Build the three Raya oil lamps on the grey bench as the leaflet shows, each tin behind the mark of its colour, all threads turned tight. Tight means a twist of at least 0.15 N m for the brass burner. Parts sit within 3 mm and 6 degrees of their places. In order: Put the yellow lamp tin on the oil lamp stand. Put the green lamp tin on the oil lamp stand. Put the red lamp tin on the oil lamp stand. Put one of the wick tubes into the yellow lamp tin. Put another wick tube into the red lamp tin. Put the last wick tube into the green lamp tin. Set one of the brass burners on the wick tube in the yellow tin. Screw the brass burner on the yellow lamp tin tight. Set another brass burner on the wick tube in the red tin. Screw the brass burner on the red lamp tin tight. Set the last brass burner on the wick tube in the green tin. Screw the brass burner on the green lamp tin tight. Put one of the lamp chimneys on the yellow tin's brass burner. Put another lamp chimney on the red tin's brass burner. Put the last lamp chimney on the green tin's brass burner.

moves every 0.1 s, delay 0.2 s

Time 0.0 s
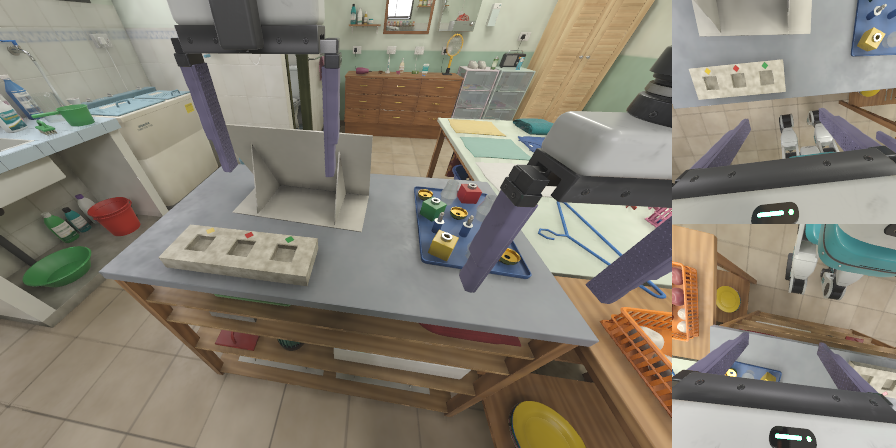C541 R554554287500600500400500510128e619500251 L480536321500600500600500491128e418482281 E506541

hold
R500497500 L500497500
R500491500e500491500 L500491500e500491500
R500483500e500482500 L500483500e500482500
R500477500e500478500 L500477500e500478500
R500475500e499478500 L500475500e501479500
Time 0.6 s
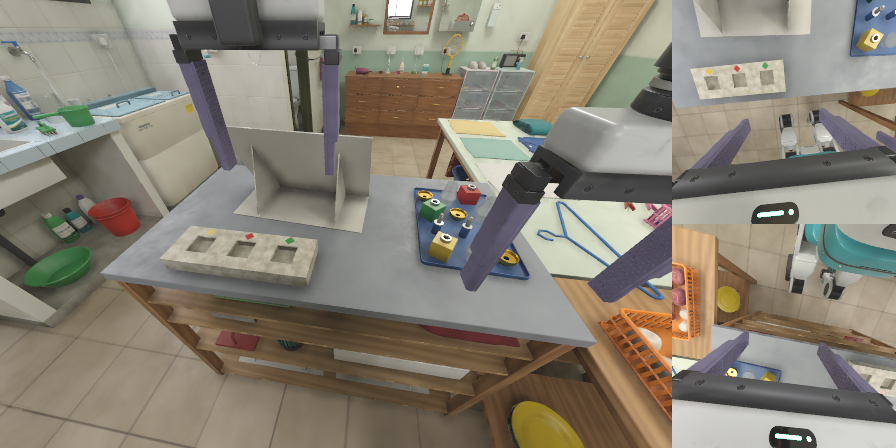C541 R554554287500600500400500510128e619501251 L480536321500600500600500490128e418483280 E506541

R500477500e499479500 L500477500e501479500
R500479500e500480500 L500480500e500479500
R500480500e500479500 L500480500e500479500
R500483500e500480500 L500483500e499480500
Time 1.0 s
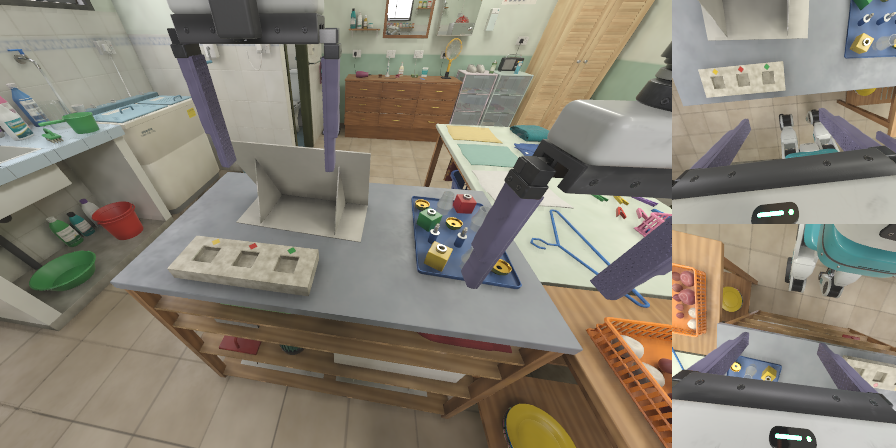C541 R554553287500600500400500510128e619501251 L480535321500600500600500491128e418483280 E506541

R500490500e501485500 L500490500e498485501
L500497500
hold
hold
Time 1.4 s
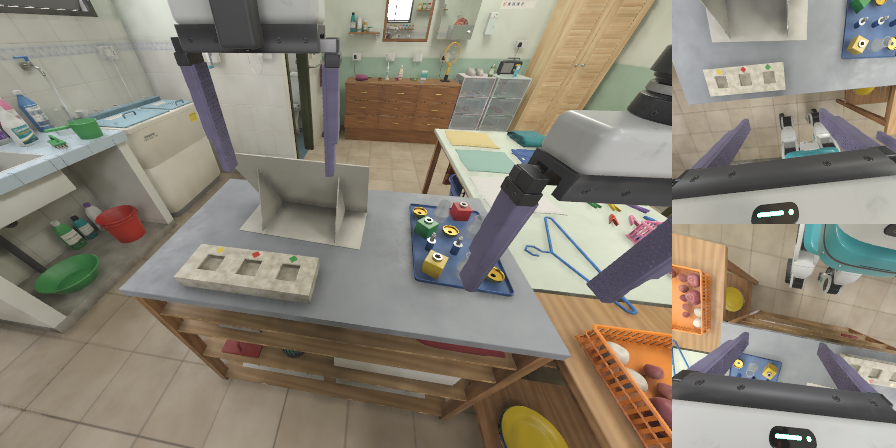C541 R554555287500600500400500510128e619501251 L480536321500600500600500491128e418483281 E506541

hold
hold
B500500503
B502500511
B504500522
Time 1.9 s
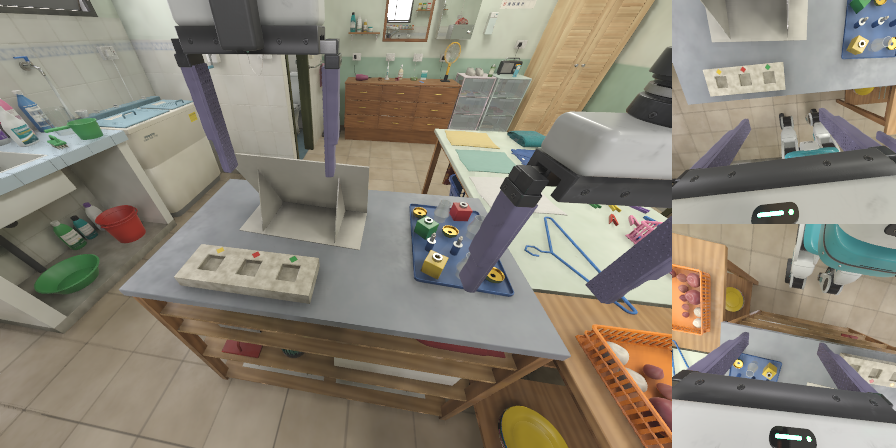C541 R554554287500600500400500510128e619500251 L480536321500600500600500491128e418482281 E506541

B507500534
R499500501 L499500500 B509500545
L499500500 B510501555
L499500500 B511501563
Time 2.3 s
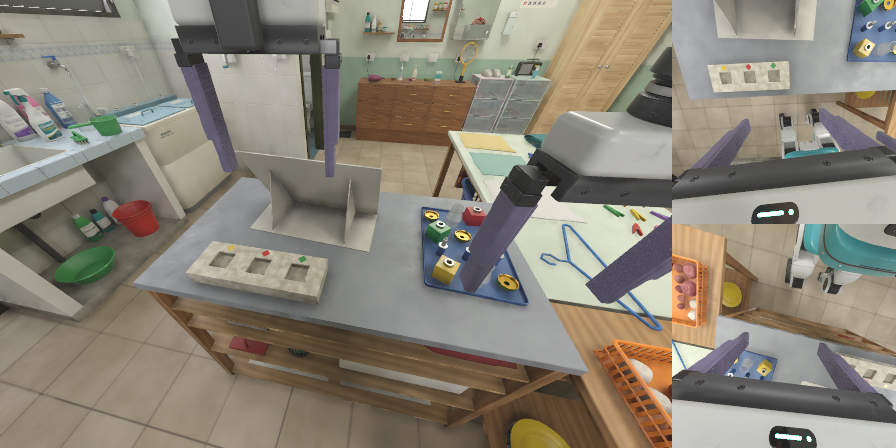C541 R554554287500600500400500510128e619500251 L480536321500600500600500491128e418482281 E506541

L498500500 B513501569
B514501573
B514501576
R499500500 B514501577
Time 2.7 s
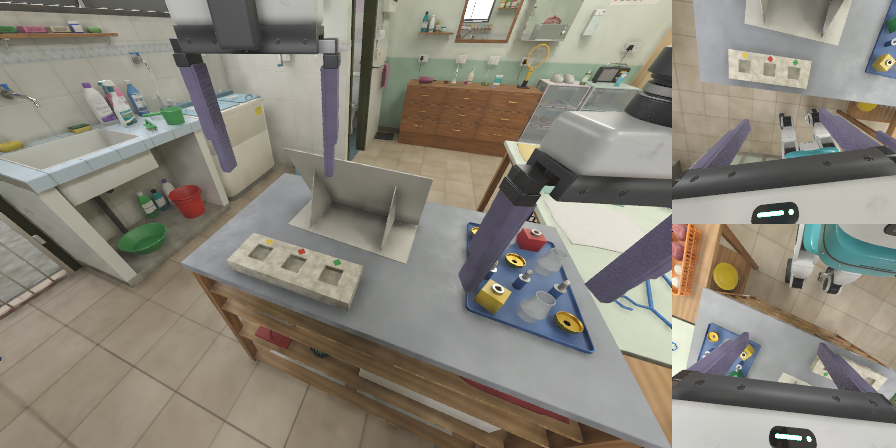C541 R554554287500600500400500510128e619500251 L480536321500600500600500491128e418482281 E506541

B514501575
B514501572
B513501568
B511500562
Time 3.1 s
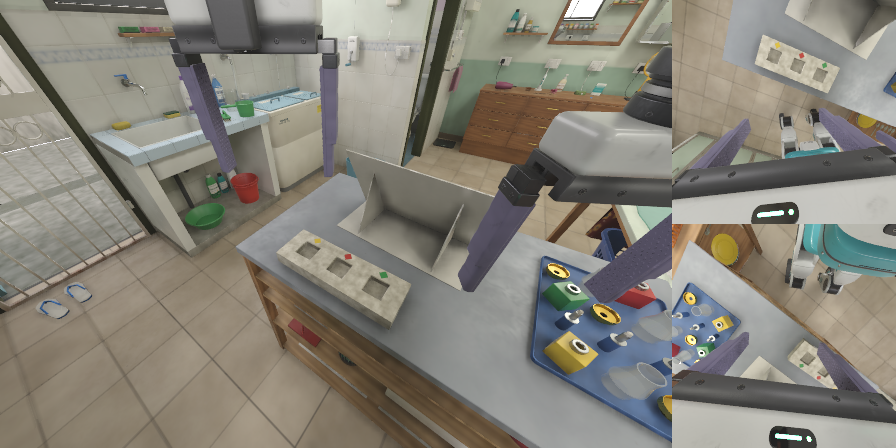C541 R554554287500600500400500510128e619500251 L479536321500600500600500491128e418482280 E506541

B509500553
B508500543
B506500533
R501500500 L501500500 B504500522
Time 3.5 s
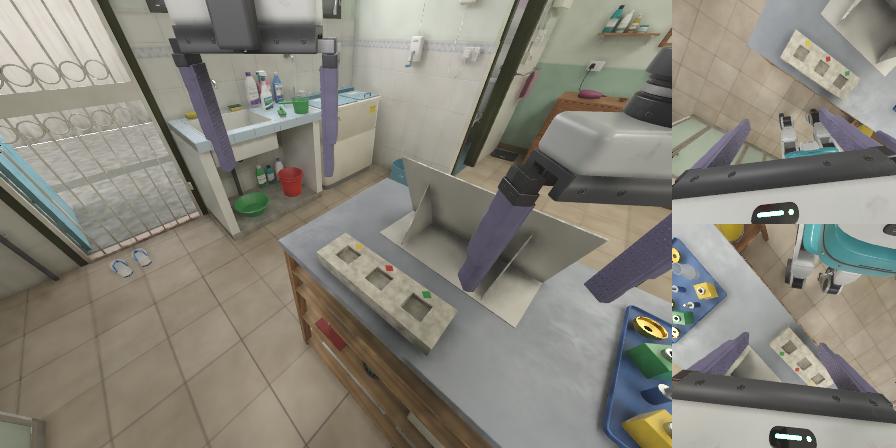C541 R554554287500600500400500510128e619500251 L480536321500600500600500491128e418482280 E506541

B502500510
L502499499
R501500499
hold
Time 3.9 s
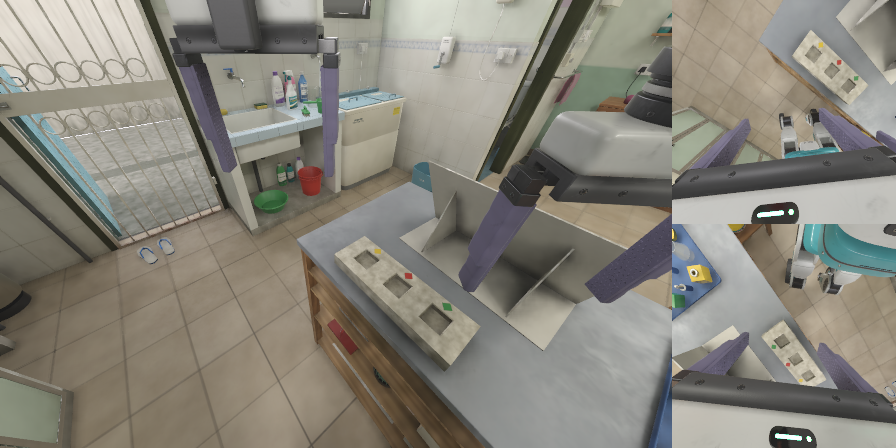C541 R554554287500600500400500510128e619500251 L480536321500600500600500491128e418482280 E506541

hold
hold
E495499
E476497
E446494
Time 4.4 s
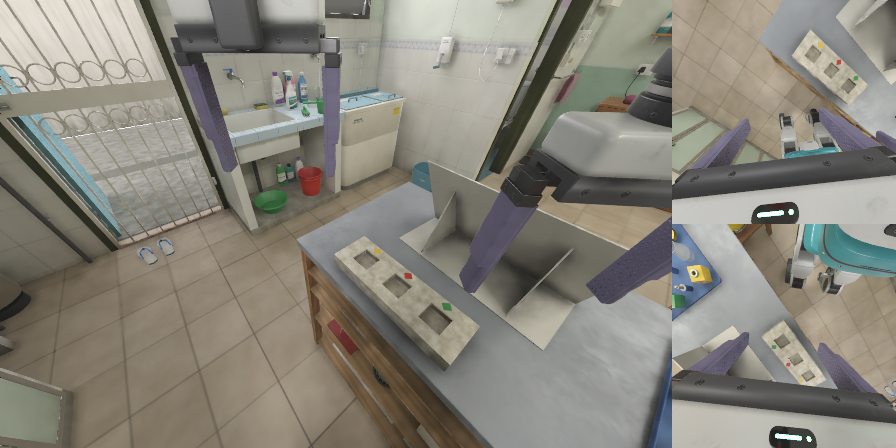C541 R554554287500600500400500510128e619500251 L480536321500600500600500491128e418482281 E506541

E413490
E385487
E368485
E364485
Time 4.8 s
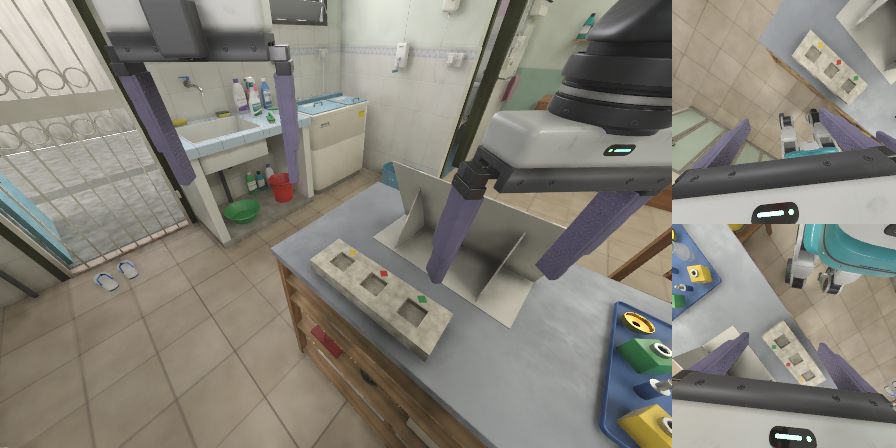C539 R543555296500600500400500491128e613501273 L463537315500600500600500509128e410483264 E495540

E375486
E398488
E432492
hold
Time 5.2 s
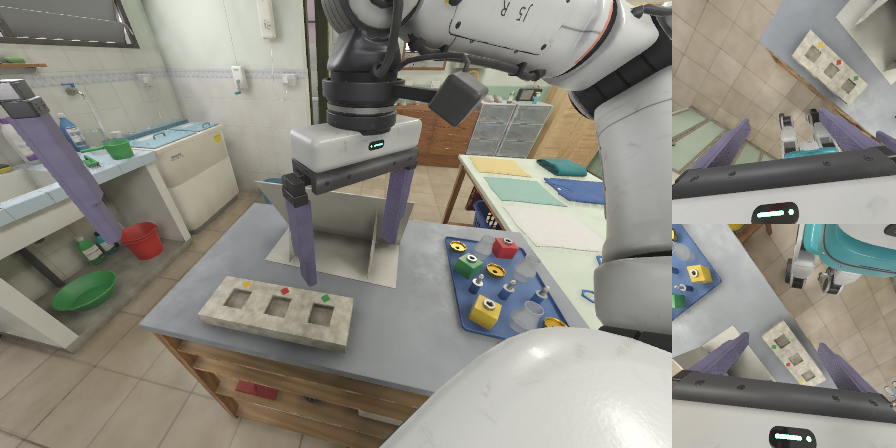C536 R500556308500600500421500438128e571502327 L423538281500600500579500562128e405484209 E462536

hold
hold
hold
hold
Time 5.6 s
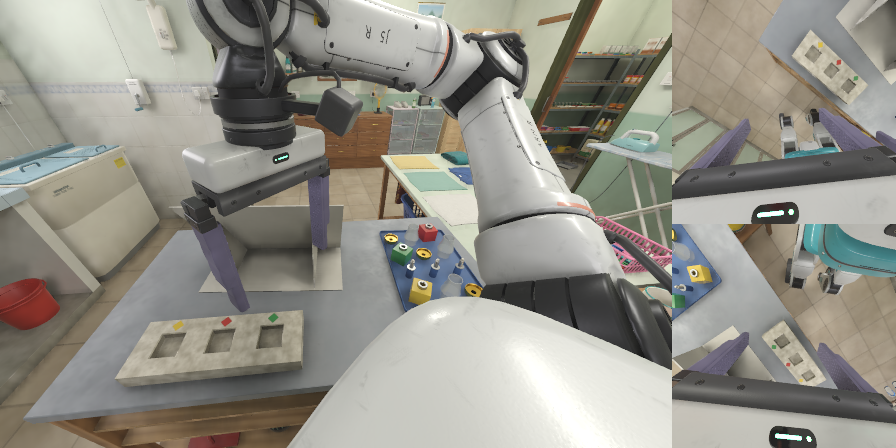C534 R482557306500600500438500422128e547503340 L412538262500600500562500578128e412485188 E449534

hold
R501501501500500500460
R506504504500503500460
R513508508500507500460
R523514514500511500460
R531520519500515500469
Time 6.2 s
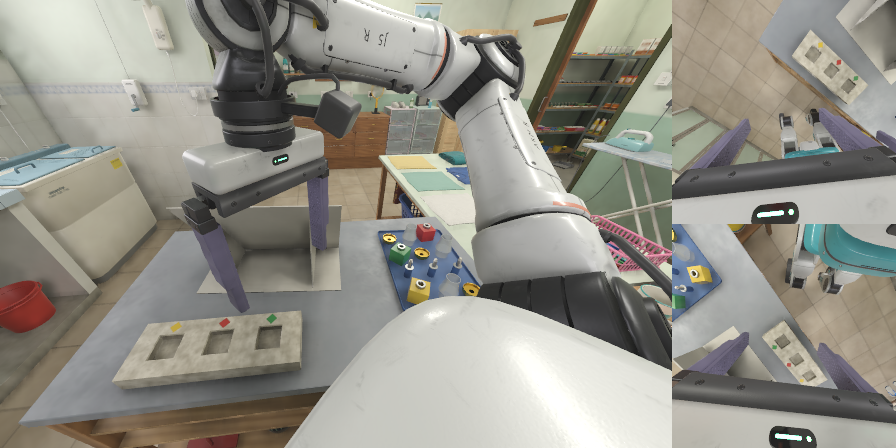C534 R482558306500600500437500423123e548503341 L412539262500600500562500579128e413485188 E448534

R535523522500517500500
R537524524500518500500
R538524524500519499500
R538524524500519499500
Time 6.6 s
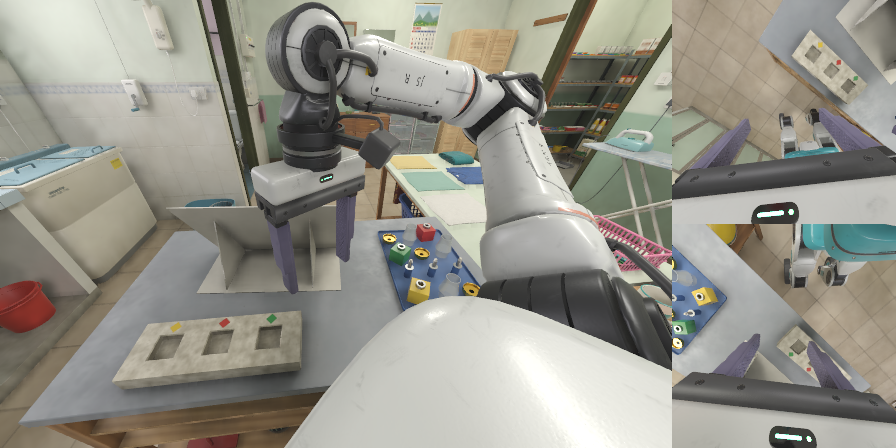C534 R494566314499600500422499438088e562514343 L412538262500600500562500579128e413485188 E448534

R538524524501519499500
R538524524501519499500
R538524524500519499500
R538524525500519499500e531543473
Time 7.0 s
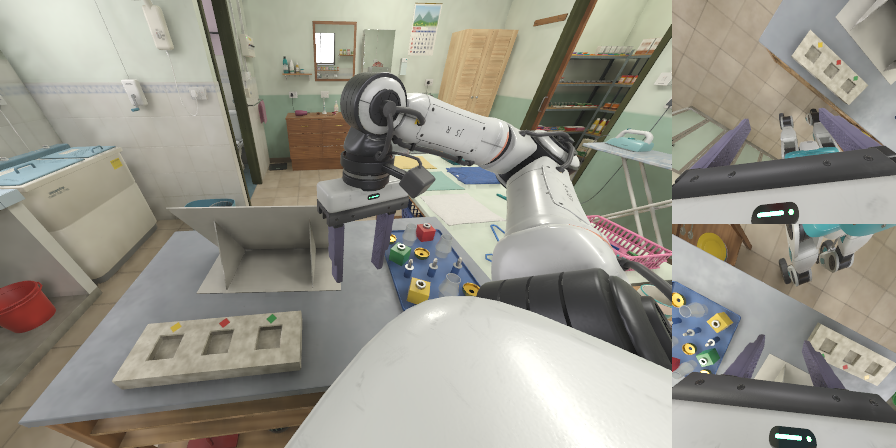C534 R511576324499600500407499463070e581533339 L412539262500600500562500579128e413485188 E448534

R538524525501519499500e527537470
R537524524501518499500e529524466
R538525524501518499500e529510463
R538524525501519499500e527500464
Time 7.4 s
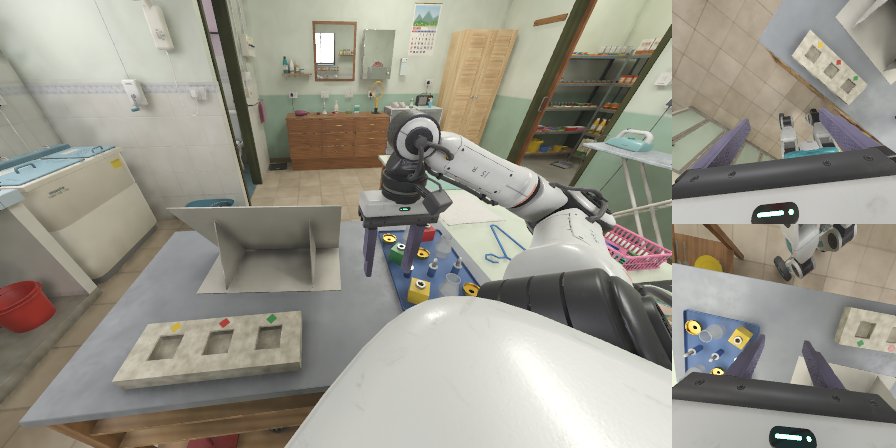C534 R528587335499600499400499491070e595552327 L412539262500600500562500579128e412485188 E448534

R538523526501519499500e523493467
R538524525501519499500e520484470
R534527523501517500500e516481474
R528529519501514500500e510485482
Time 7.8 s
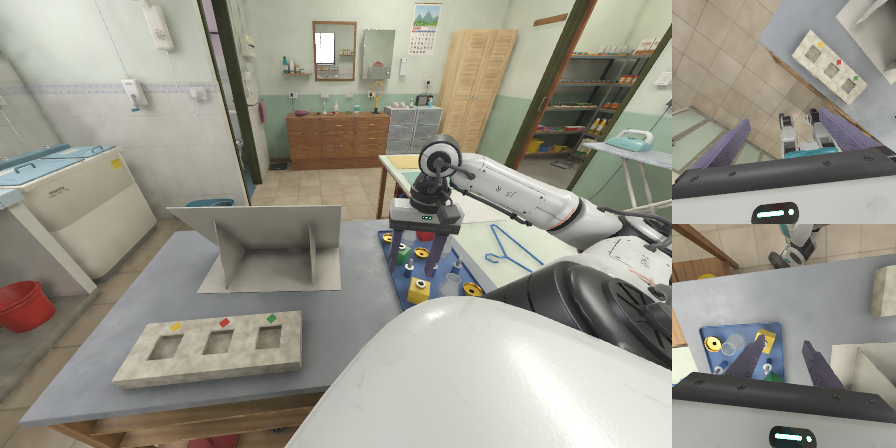C534 R544598345500600499402500519070e607553311 L412538262500600500562500579128e413485188 E448534

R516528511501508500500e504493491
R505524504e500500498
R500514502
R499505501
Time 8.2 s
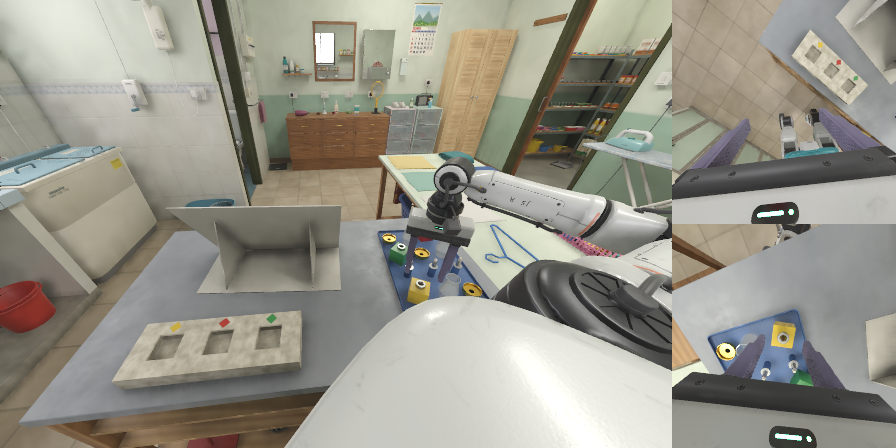C534 R556610353500600499408500539070e612547303 L412538262500600500562500579128e413485188 E448534

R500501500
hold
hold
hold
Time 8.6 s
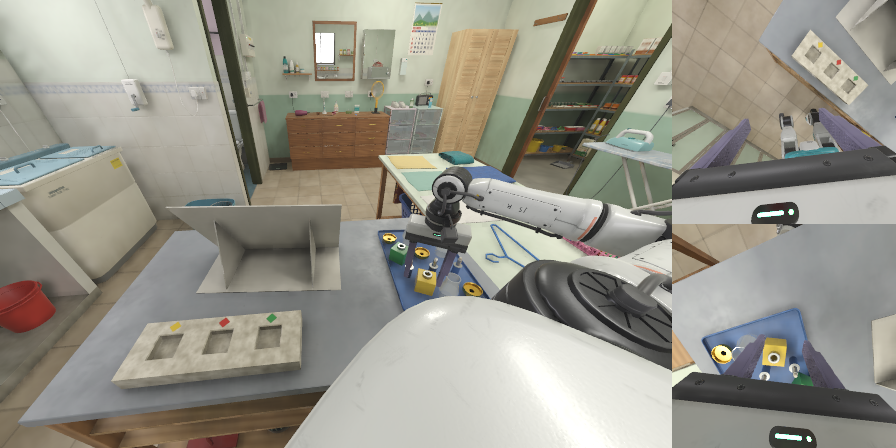C534 R556614353500600500408500539070e612547303 L412538262500600500562500579128e413485188 E448534

R501492501
R502485502500501500488
R502488502500507500500
R501495502500513500500
R502499502500517499500e500502500
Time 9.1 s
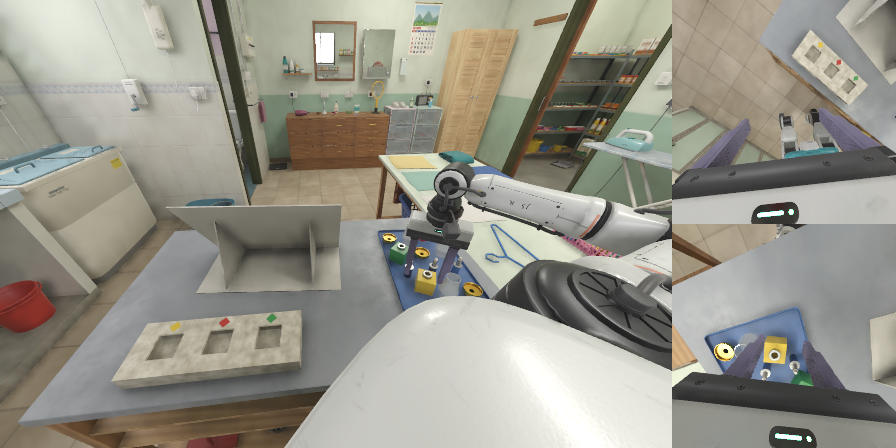C534 R557610353500600500408500539070e612547302 L412538262500600500562500579128e413485188 E448534

R502499502500518500500
R502499503500518500500
R503500503500519500500
R503500503500519500500e500503500
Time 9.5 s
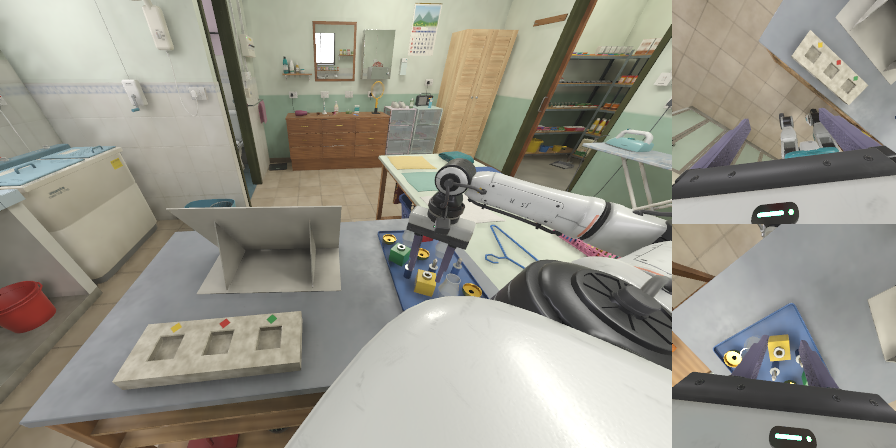C534 R557610354500600500420500560058e612548303 L412539262500600500562500579128e412485188 E448534

R503500503500518500500
R503499504500518500500
R503499503500518500500
R503500503500518500500
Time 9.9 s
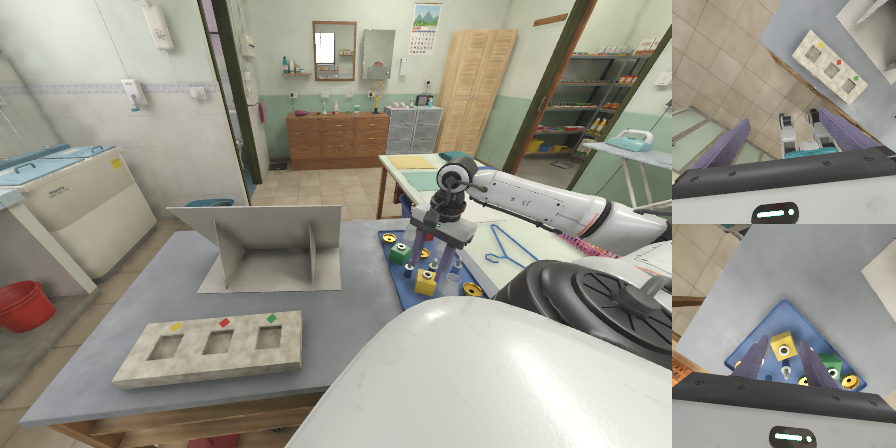C534 R559609356500600500440500580058e612548303 L412538261500600500562500579128e413485188 E448534

R503500503500518500500e499503501
R503500503500518500500
R503500503500519500500
R504500504500519500500
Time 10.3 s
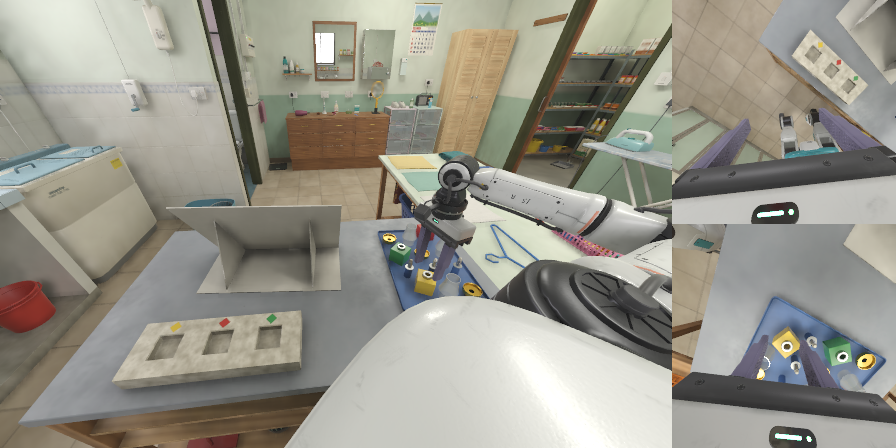C534 R560609357500600500464500593058e612548303 L412538262500600500562500579128e413485188 E448534

R503500504500518500500
R503501503500518500500e499503501
R503501502500518500500
R503501502500518500500
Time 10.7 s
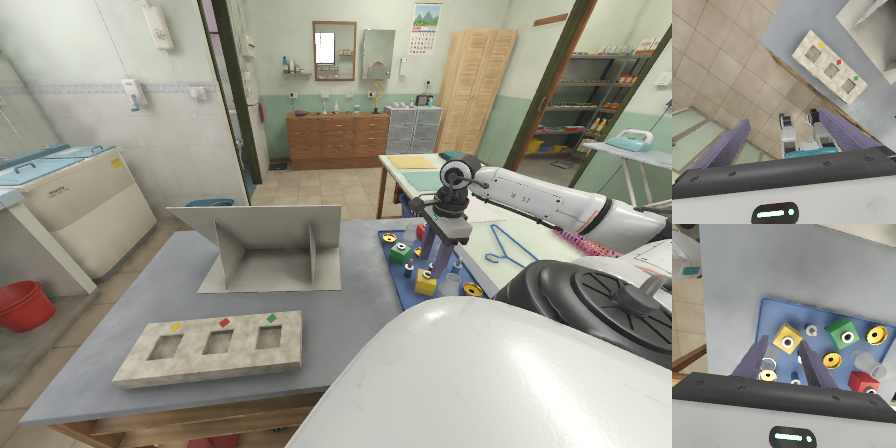C534 R562609359500600500492500600058e612547303 L412538262500600500562500579128e413485188 E448534

R502501503500518500500
R501501503500518500500e500502500
R502503502500516500500
R503509502500511500500
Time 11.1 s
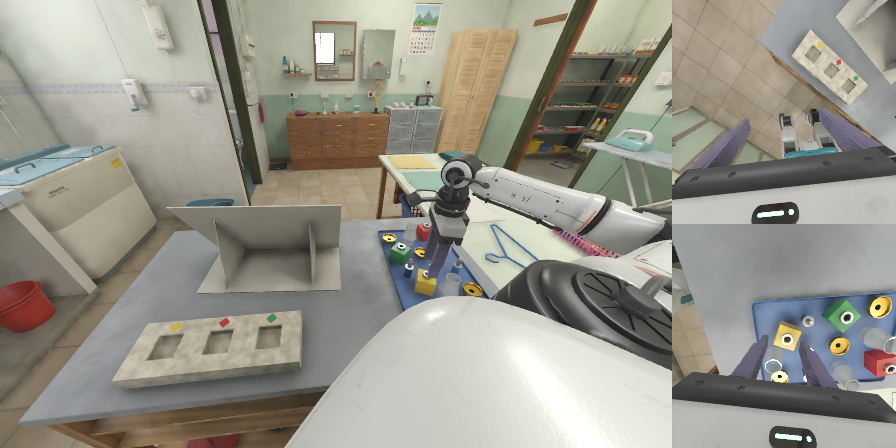C534 R563609360500600500520500598058e612548303 L412538262500600500562500579128e413485188 E448534

R503513502500505500500
R501510502
hold
R500501500
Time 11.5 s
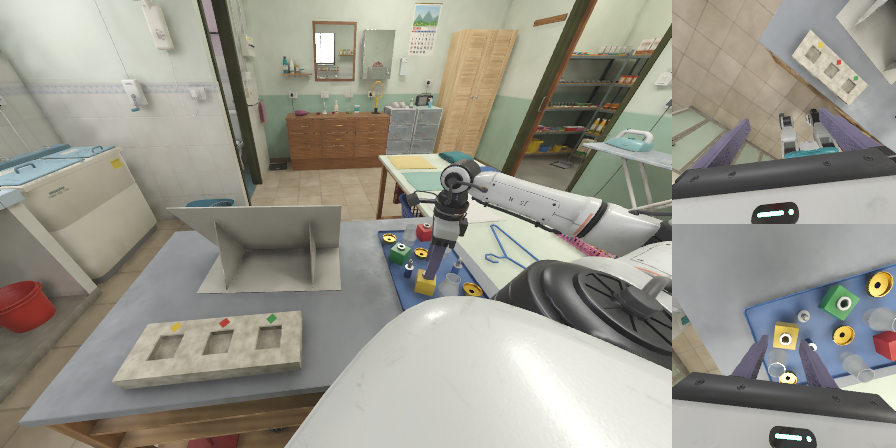C534 R564613361500600500537500593058e612549303 L412539262500600500562500579128e413485188 E448534

hold
hold
hold
R500506501
R500514501500499500500e499503501
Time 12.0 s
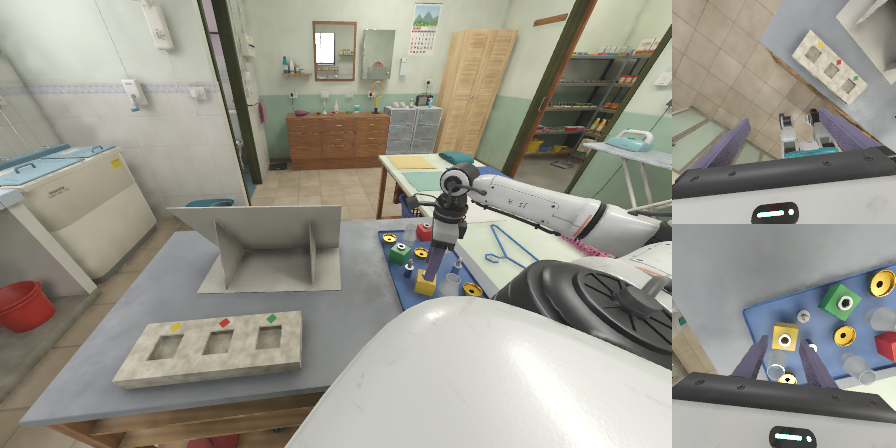C534 R564614361500600500537500593058e612549303 L412538262500600500562500579128e413485188 E448534

R501521501e499503501
R500525501501499500500e499502501
R500521500e500500500
R500513500e500500500
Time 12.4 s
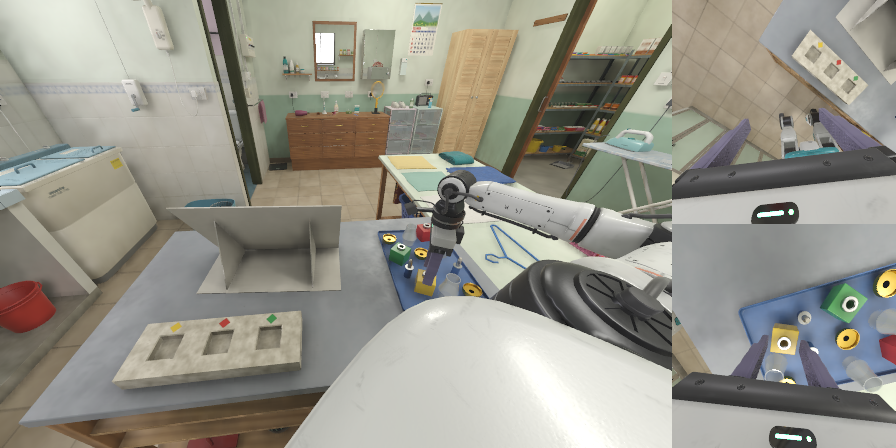C534 R564620361500600499536501593058e612549303 L412539262500600500562500579128e413485188 E448534

Re500500500
R500501500
hold
R500500500500500500484
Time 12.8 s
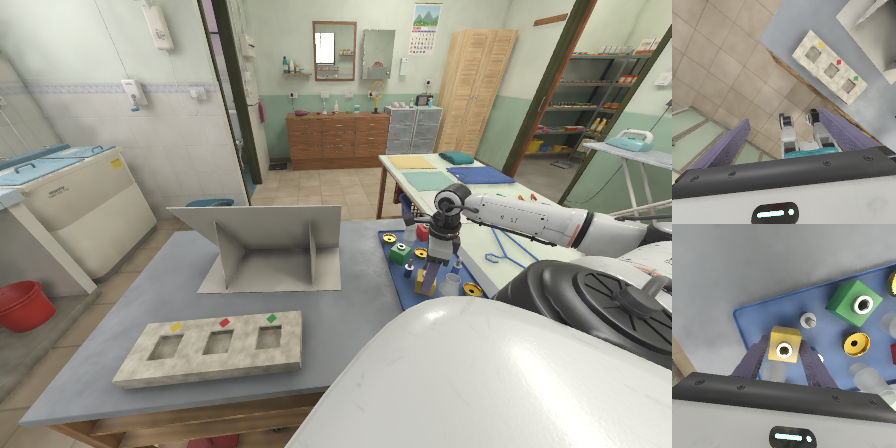C534 R564626361500600500535500594058e611549303 L412538262500600500562500579128e413485188 E448534

hold
hold
hold
hold
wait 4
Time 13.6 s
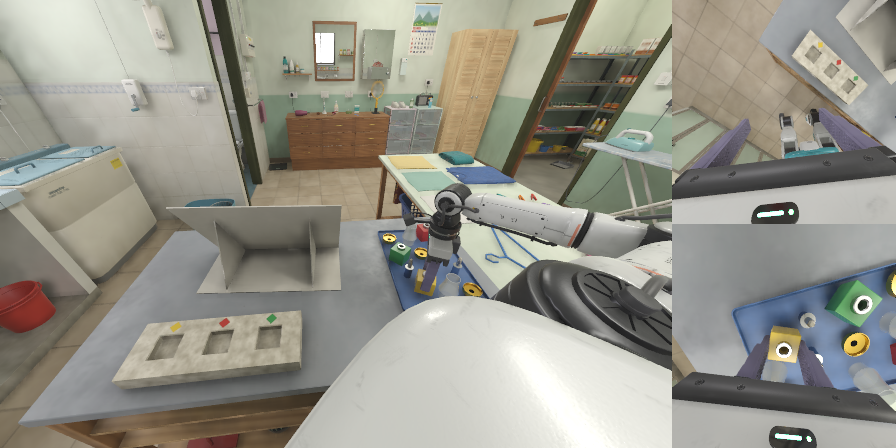C534 R564626361500600500535500594049e611549303 L412538262500600500562500579128e413485188 E448534

hold
R500492500500500500490
R499482500
R495470498e500501500
R489462495e498500504
R474469489499498500500e495497512
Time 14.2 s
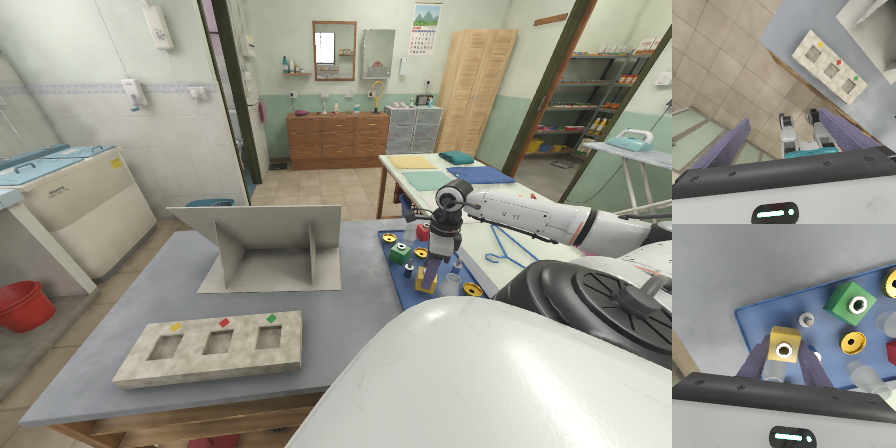C534 R564622361500600500535500594050e612549303 L412538262500600500562500579128e413485188 E448534

R460483483499496500500e491498519
R453493480500495499500e488497524
R451497479500495500500e484494528
R450499478499496501500e482494530
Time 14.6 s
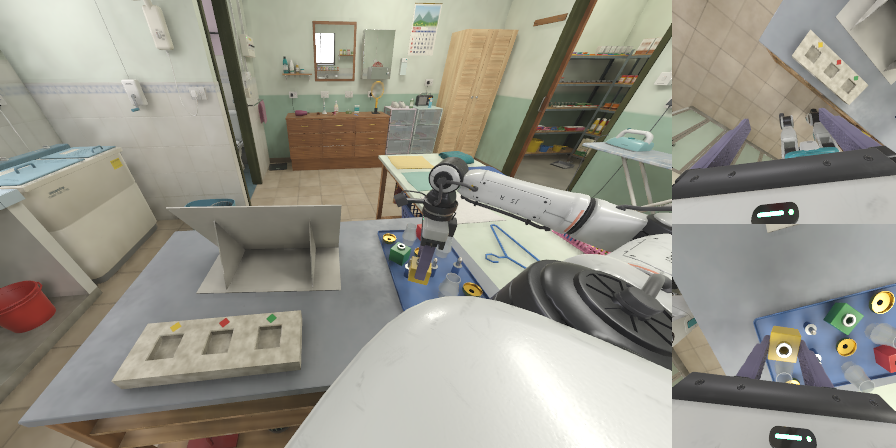C534 R553610357500600500533500595050e610549308 L412538262500600500562500579128e413485188 E448534

R450498479499496501500
R450498479500496501500
R450499479500495501500
R450499480500495501500
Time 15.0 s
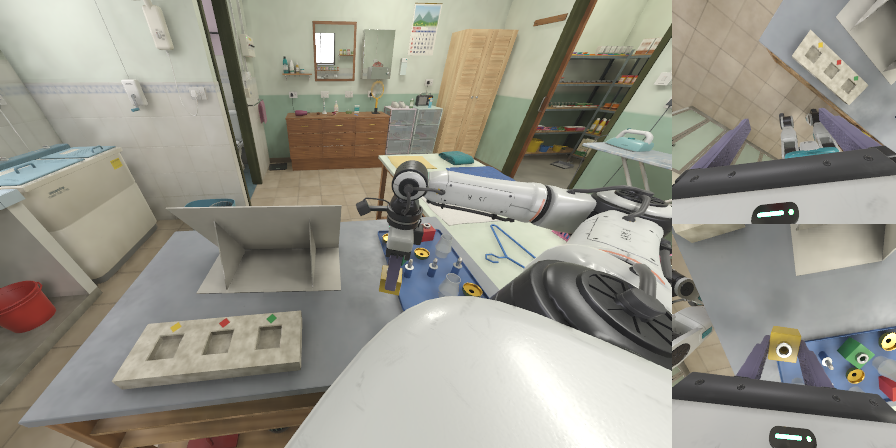C534 R531609347501600500526500597050e601545321 L412538262500600500562500579128e413485188 E448534

R450498481499496500500
R449498482499496501500
R449499482500496501500
R449499483500496501500e446486523
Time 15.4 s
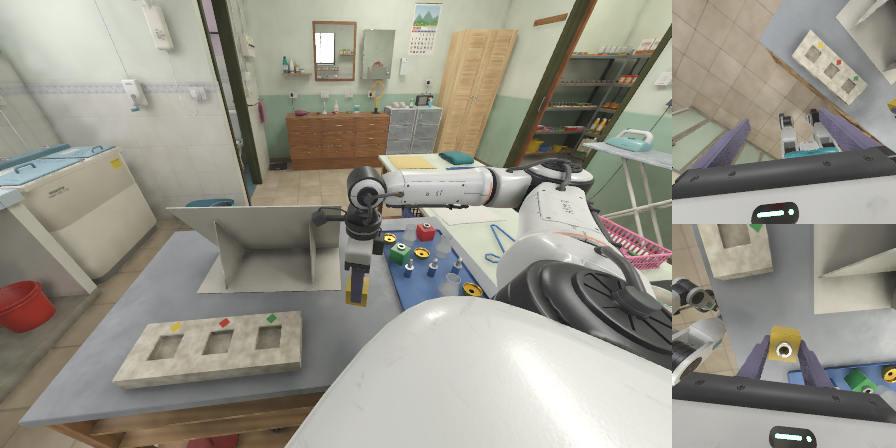C534 R509609339501600500520500598050e584540337 L412538262500600500562500579128e413485188 E448534

R449498484500495501500
R449497485500495501500
R449498485500496501500
R448498487500496501500
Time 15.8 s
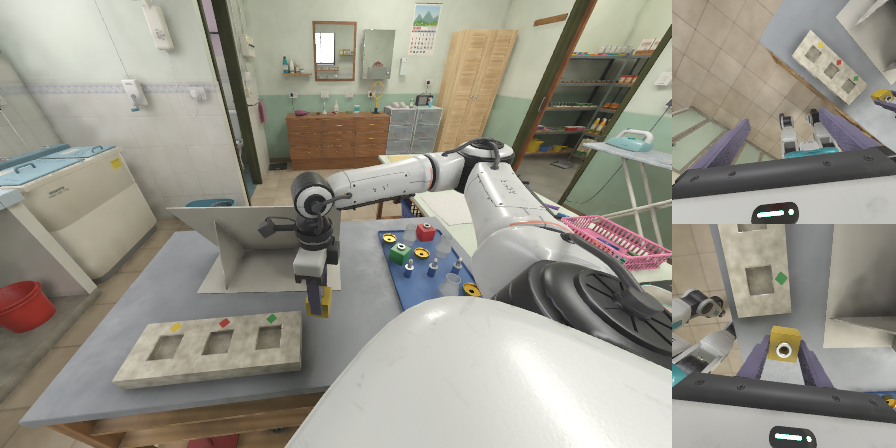C534 R487608331501600500513500599050e559535348 L412539262500600500562500579128e413485188 E448534

R448499487500496501500
R448498488500495501500
R448498489500495501500e449496491
R447498490501496501500e449497487
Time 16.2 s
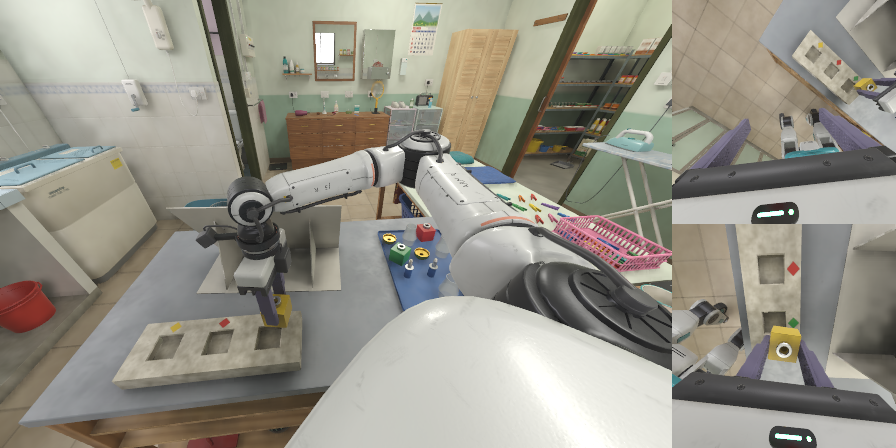C534 R464608325501600500507500600050e534533350 L412539262500600500562500579128e413485188 E448534

R447498491501496501500e450497483
R447499491500496501500
R447498492500495501500
R447498491501495501500
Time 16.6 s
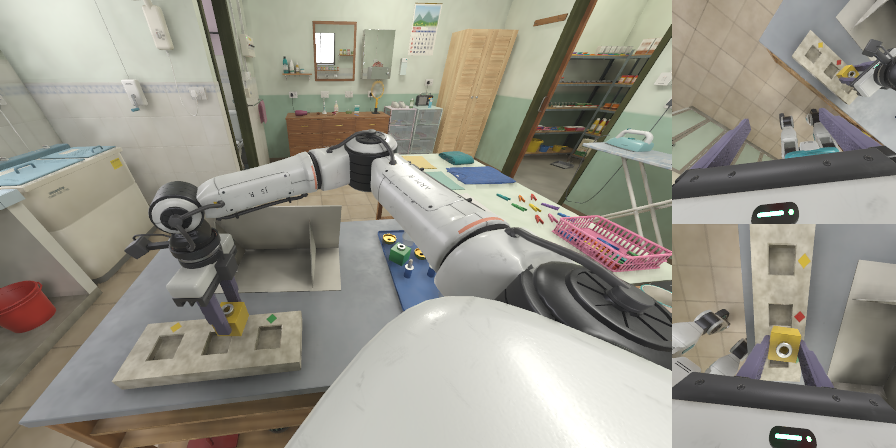C534 R441607320501600500500500600050e511531344 L412539262500600500562500579128e413485188 E448534

R448499491501496501500
R452504493501496501500
R459511494501496502500
R476518497
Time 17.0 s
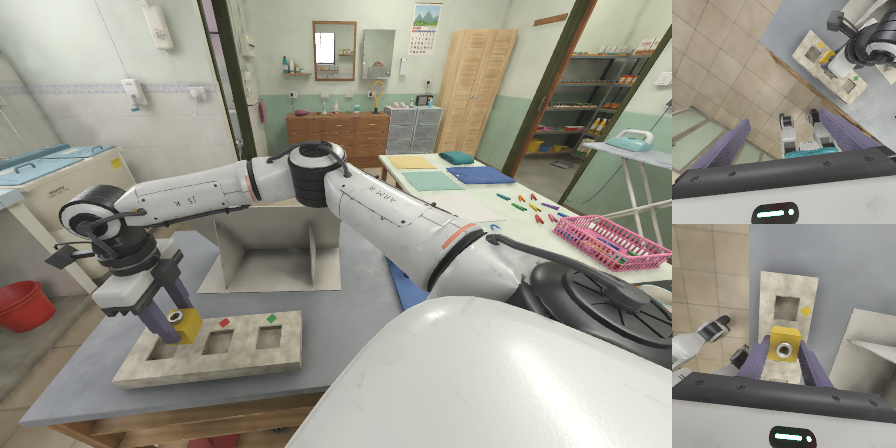C534 R418607315501600500493501600050e490533331 L412538262500600500562500579128e413485188 E448534

R492520501
R500513504
R501505503
hold
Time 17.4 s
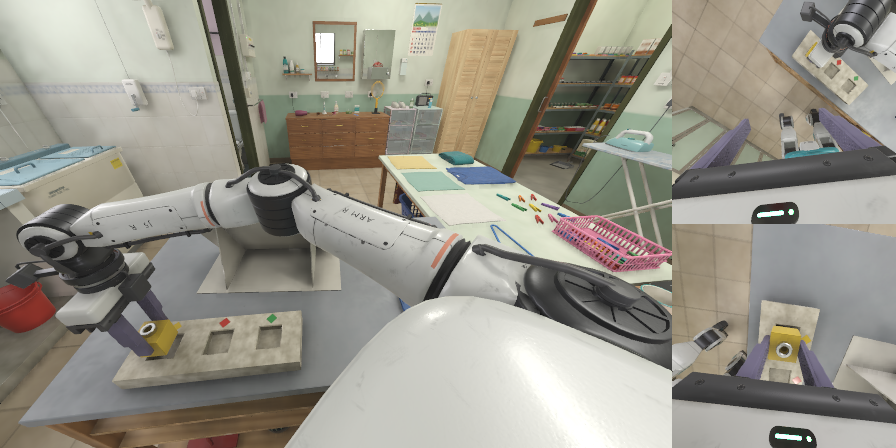C534 R407614313500600500490500599050e481538322 L412538262500600500562500579128e413485188 E448534

hold
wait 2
R500500500
R500501500
R501503501
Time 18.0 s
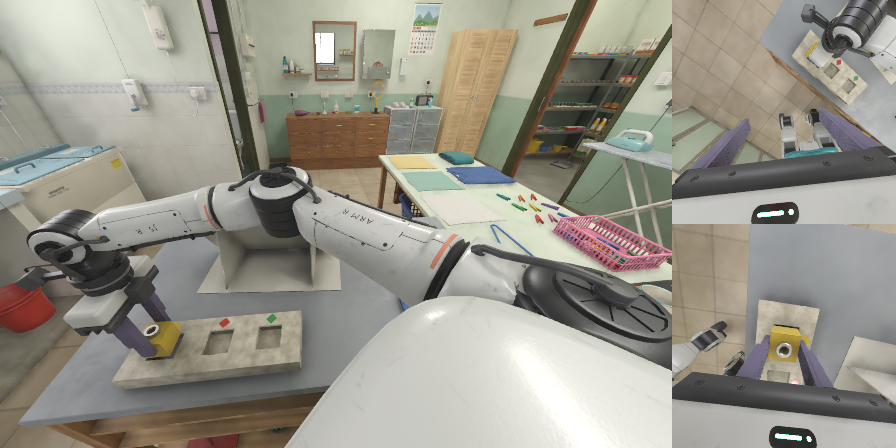C534 R407615313500600500490500599050e481539322 L412538262500600500562500579128e413485188 E448534

R501504501
R500504501
R500504500
R500504500
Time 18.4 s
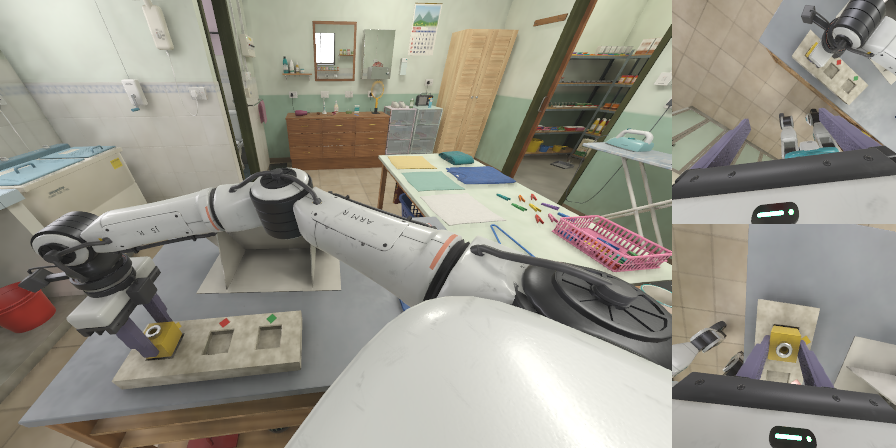C534 R407616314500600500490500599050e481540323 L412538262500600500562500579128e413485188 E448534

R500504500
R500504500
R500505500
R500505500
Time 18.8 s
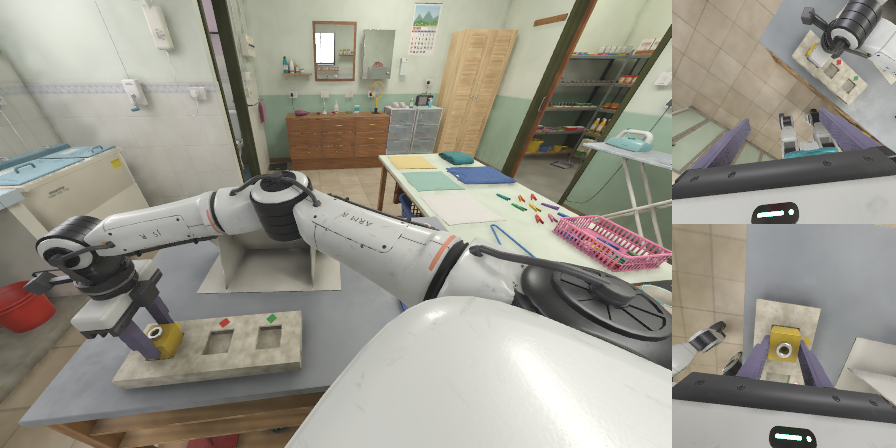C534 R407618314500600500490500599050e481541322 L412538262500600500562500579128e413485188 E448534

R500504500
R500504500
R500503500
hold
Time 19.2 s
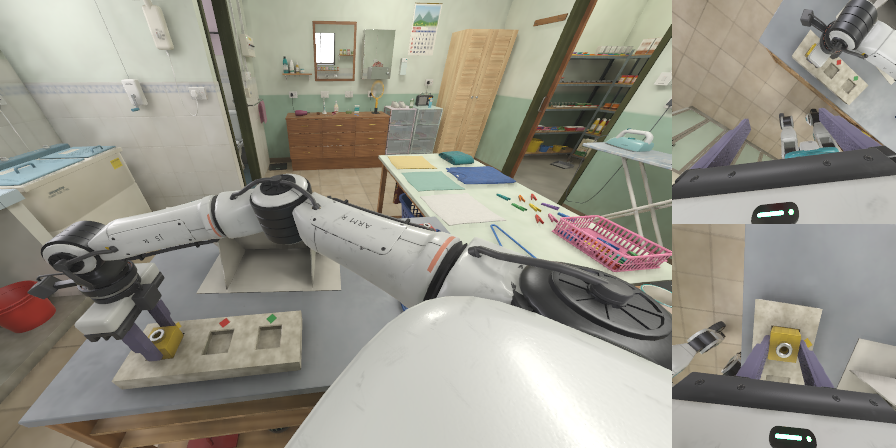C534 R407620314500600500490500599050e481542322 L412538262500600500562500579128e413485188 E448534

hold
R500501500500500500516
hold
hold
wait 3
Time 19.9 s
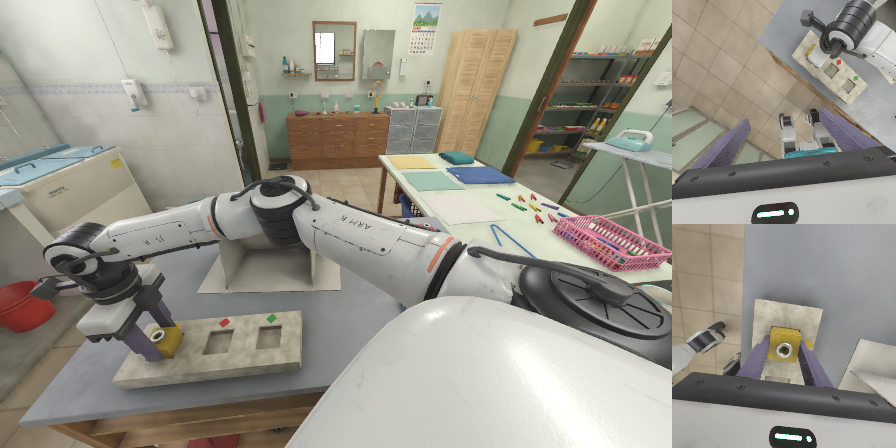C534 R407621314500600500490500599057e481542322 L412538262500600500562500579128e413485188 E448534

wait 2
R500492500
R501482500
R505470501
R511463502500501500504
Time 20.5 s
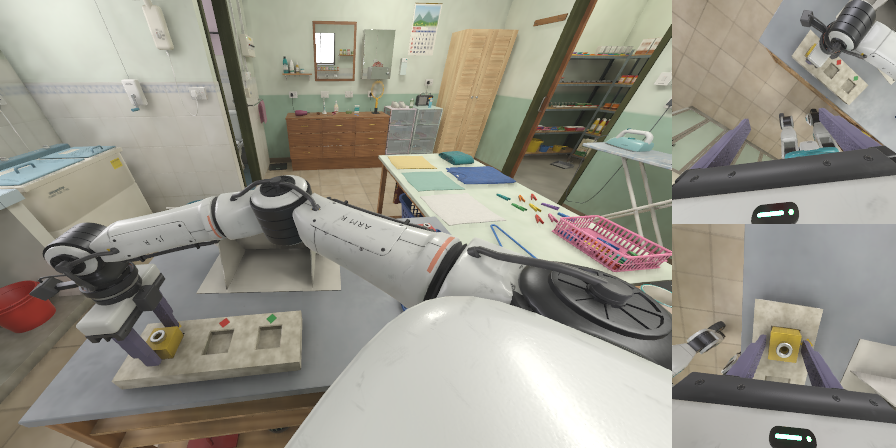C534 R407620314500600500490500599066e481542322 L412538262500600500562500579128e413485188 E448534

R527470505500504499500
R542482507499507499500
R550492509499508500500
R552497509499507500500
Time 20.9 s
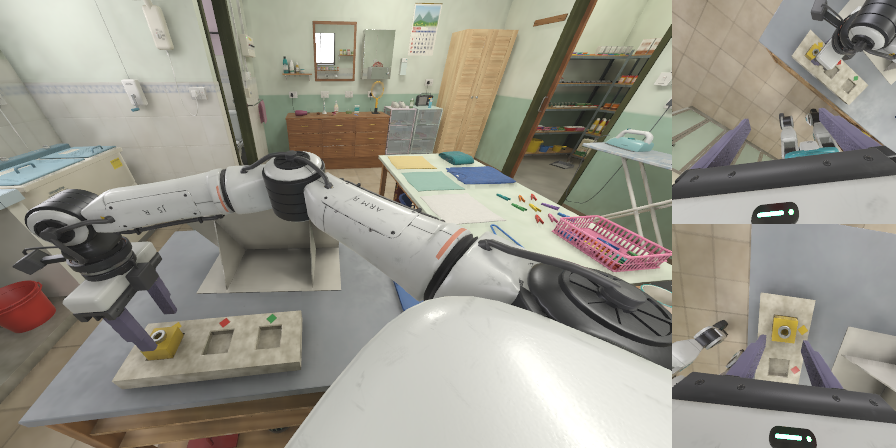C534 R413607315500600501493499600066e487534328 L412538262500600500562500579128e413485188 E448534

R553500508499507499500
R553500508500508498500
R553500509500508498500e545495517
R553500510499507499500
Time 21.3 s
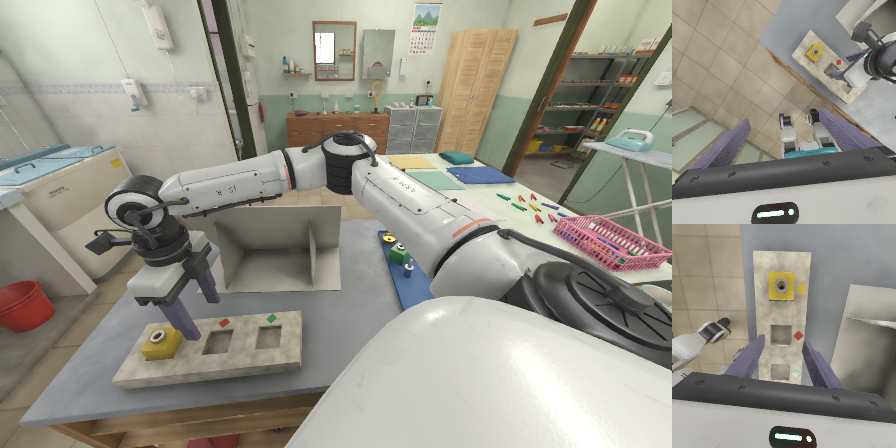C534 R435604319499600500504500600070e507531342 L412538262500600500562500579128e413485188 E448534

R553500511499507499500
R553500513500508499500
R552500515500508498500
R551499516499508498500
